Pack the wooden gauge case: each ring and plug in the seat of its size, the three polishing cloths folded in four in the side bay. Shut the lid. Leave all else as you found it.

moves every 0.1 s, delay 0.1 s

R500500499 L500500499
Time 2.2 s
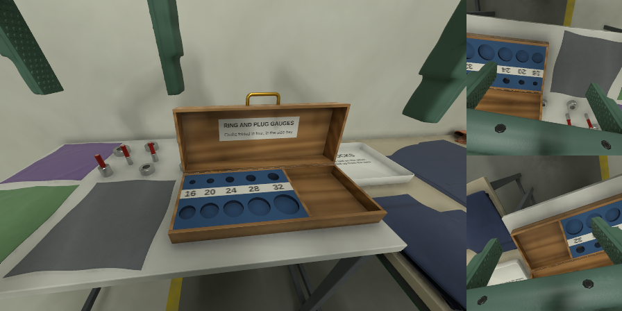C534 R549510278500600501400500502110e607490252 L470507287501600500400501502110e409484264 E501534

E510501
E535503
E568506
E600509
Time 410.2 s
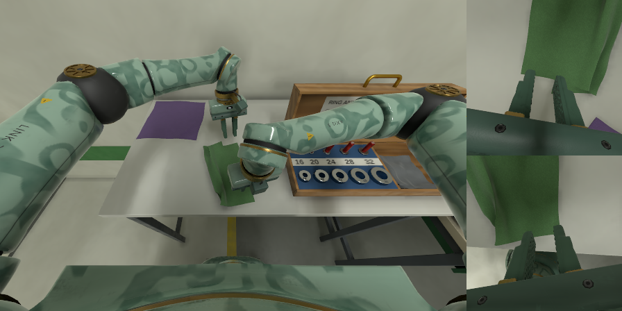C554 R509603297496599514596500527024e581545304 L495602345506598479404500473024e439539308 E500554

R501502499 L502503500500501500500
R501506498500501500500 L503506499
R502510498500502500500 L505510499500502500500
R503512498500502500500 L507513500500503500500
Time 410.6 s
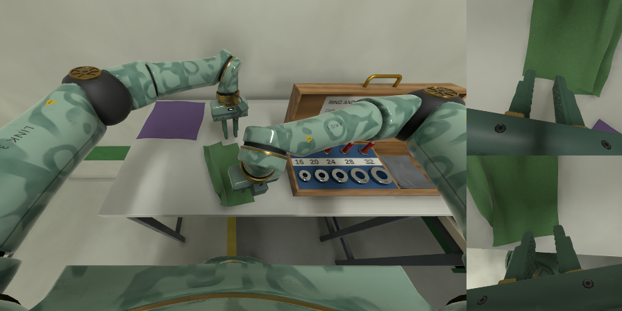C554 R509605297496599514597500526024e582547304 L496605345506598479403500474024e442540308 E500554

R503514498500503500500 L507515500500503500500
R503515498 L507516499500503500500
R502516499500502500500 L505516499
R501516499 L504516499500501500500
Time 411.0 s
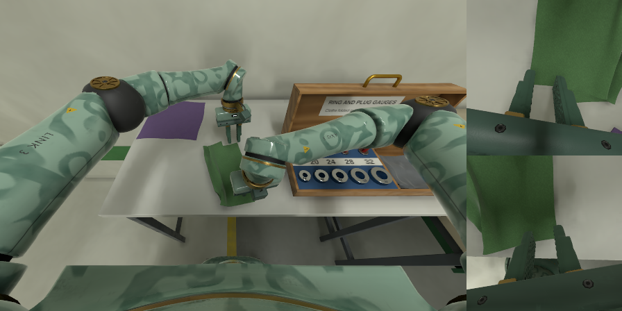C554 R510612296497599514597500523024e582551303 L499612345505597478402500478024e446545307 E500554

R500514499 L502513500
R500511499 L501512500
R500508499 L500508500
R500506499 L500505499
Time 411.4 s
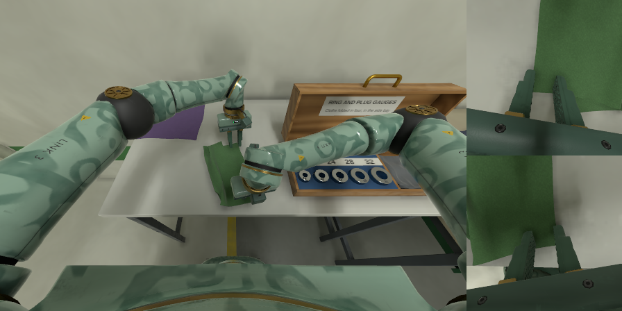C554 R510617296497599514597500522024e582554302 L500617345505597478402500478024e449548306 E500554

L500503499
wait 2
R500500500
R500501500 L500500500
R500502500 L500501500
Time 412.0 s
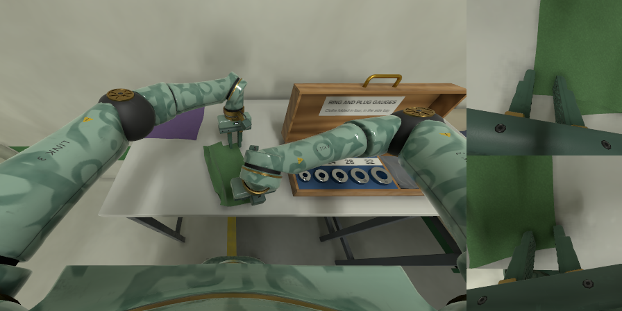C554 R510618296497599514597500522024e582555302 L500618345505597478402500478024e449548306 E500554

R500502499 L500502499
R500502499
hold
R500503500500500500496 L500502500500500500496
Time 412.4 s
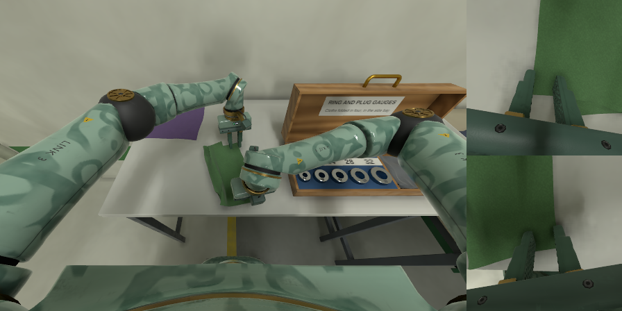C554 R510618296497599514597500522024e582555302 L500618345505597478402500478024e449548306 E500554

R500502500
hold
R500502500500500500497
R500502499500500500496 L499503499500500500496
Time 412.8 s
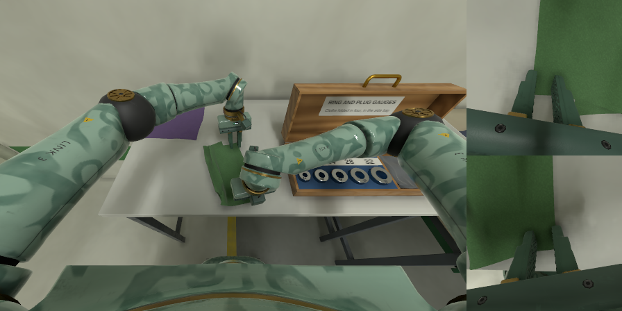C554 R510618296497599514597500522018e582555302 L500618346505598478402500478020e449548306 E500554

R500502499500500500496
L499502499500500500497
hold
R501502500499500500496 L500502500499500500496
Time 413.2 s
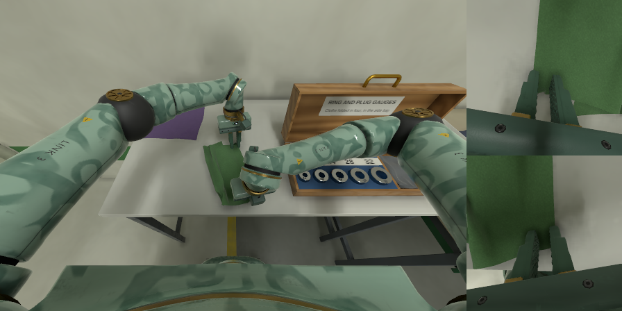C554 R510618296497599514597500522015e582555302 L500618345505598479402500478015e448548306 E500554

R501502500499500500496
R500502500500500500497 L500502499500500500497
hold
R500502500500500500497 L499503500500500500497
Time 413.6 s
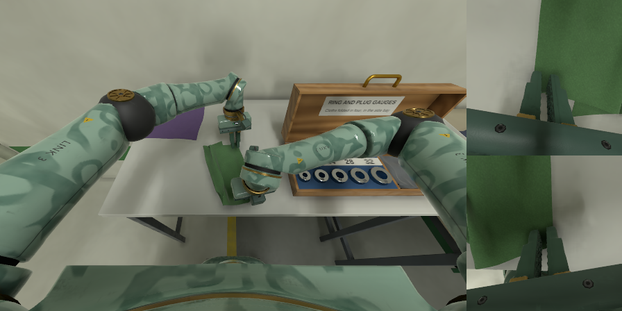C554 R510618296497599514597500522009e582555302 L500618345505598478402500478009e448548306 E500554

hold
R500502500500500500497 L499502500500500501497
hold
L499502500500500500500
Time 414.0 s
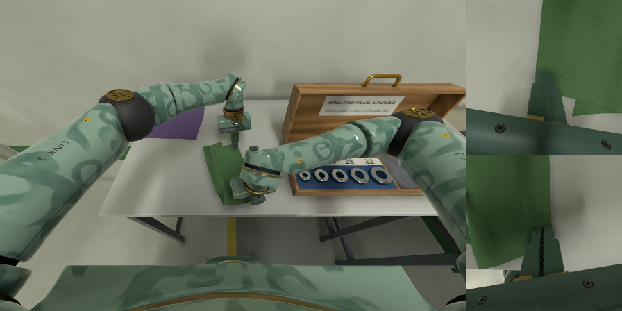C554 R510618296497599514597500522002e582555302 L500618345505598478402500479000e449548306 E500554

R500502500500501500505
hold
L500503500
hold
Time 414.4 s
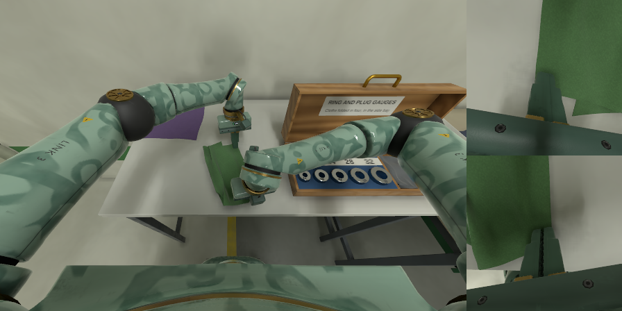C554 R510618296497599514598500522002e582555302 L500618346505598478402500478000e448548306 E500554

hold
R500501500500500499510 L499502500500500500510
R500500500500500500508 L499501500
L499500500
R501499500500500500500
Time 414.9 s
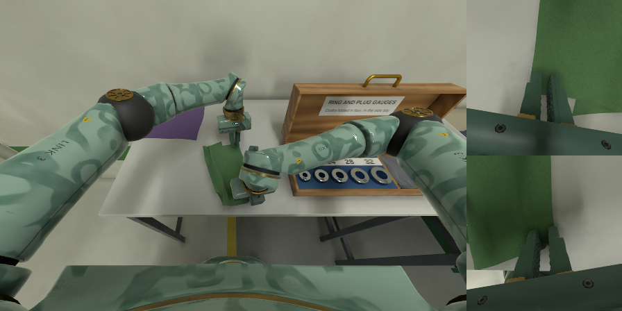C554 R510618296497599514598500522010e582555302 L500618345505598478402500479010e448548306 E500554

R500496500 L500497499
R499493500499499499526 L499495499499500501526
R497494499 L496495499
R495497498500500500500 L495497499500500500500
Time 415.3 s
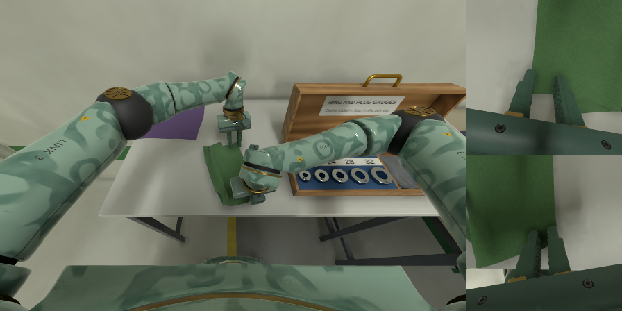C554 R510616296498599513597499522033e581554303 L499617345504597478402499478036e448547306 E500554

L496498499
L498499499
hold
R500500500 L500501500
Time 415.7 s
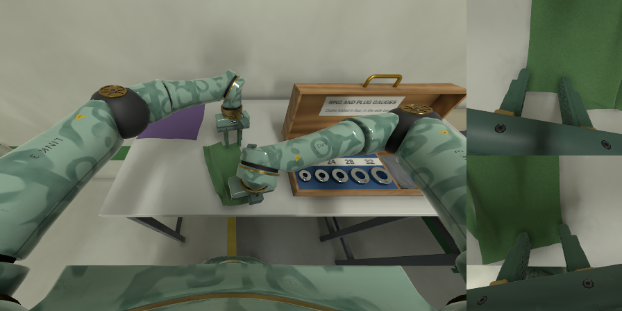C554 R509616296497599513598500522036e581554303 L498616345505597478402500479036e446547307 E500554

R500504500 L500504500
R500508499 L500507499
R500506499 L500506499
hold
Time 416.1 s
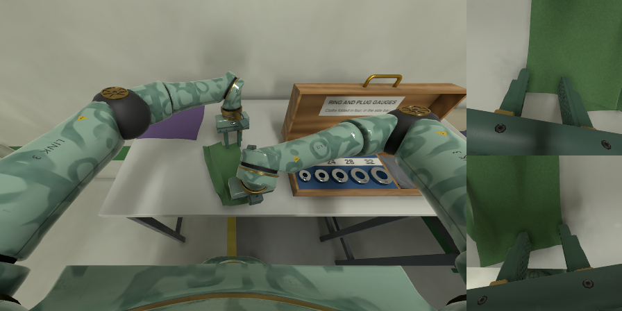C554 R509618296497599513598500522036e581555302 L498618345505597478402500478036e446548306 E500554

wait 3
R500501500
hold
R500502500 L500503499
hold
R500502500500500500494 L500503499500500500495
hold
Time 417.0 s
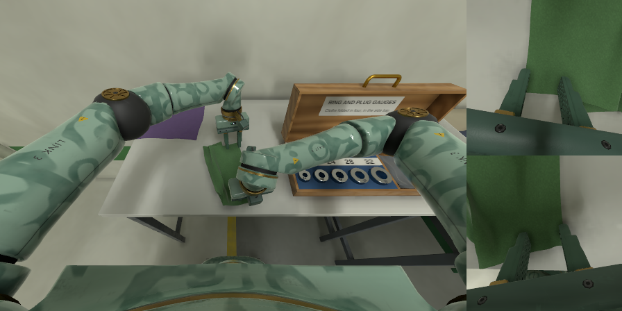C554 R509618296497599513598500522036e581555303 L498618345505597478402500478036e446548307 E500554

R500503500
hold
R500502500500500500496 L500503499499500501495
hold
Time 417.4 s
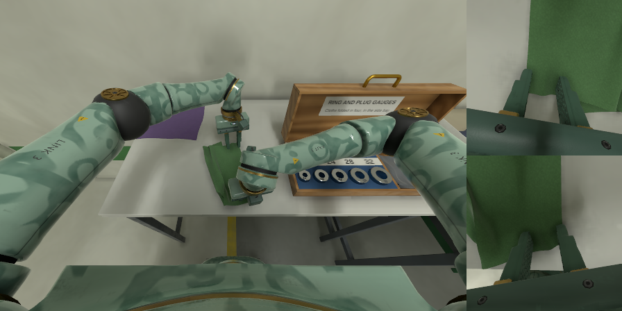C554 R509618296497599513597500522027e581555303 L498618345505598478402500478026e447548307 E500554

hold
L499503499
R500503500500500500495 L499503499500500500496
hold
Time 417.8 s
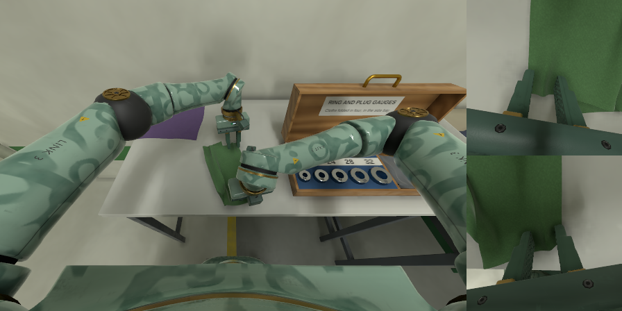C554 R509618296497599513597500522022e580555303 L498618345505597478402500478022e446548307 E500554

hold
R501502500
R501502500500500500495 L499503499499500500495
hold
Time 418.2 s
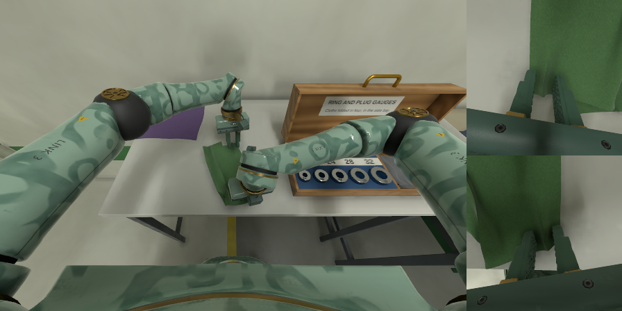C554 R509618296497599513597500522018e581555303 L498618345505597478402500478018e446548307 E500554

R500503500 L499503499500500501500
hold
R500502500500500500495 L500503499500500500495
hold
